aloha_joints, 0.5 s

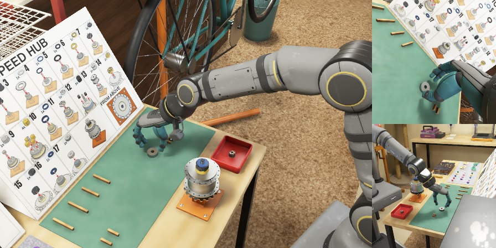R joints -4 22 8 102 13 20 -23, 551 127 35, -1 0 -100, 93 38 0, 34, tips 13 16 105, 20 63 105, 5 63 105. Torso joints 440. Camera 14 538 722, 53 -51 -68, -69 -72 1
[-0.068, 0.387, 0.136, 1.782, 0.229, 0.356, -0.399, 0.43, 0.013, 0.016, 0.105, 0.020, 0.063, 0.105, 0.005, 0.063, 0.105, 0.440]

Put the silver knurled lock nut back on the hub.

[-0.054, 0.414, 0.150, 1.793, 0.237, 0.313, -0.416, 0.42, 0.013, 0.016, 0.105, 0.020, 0.063, 0.105, 0.005, 0.063, 0.105, 0.440]
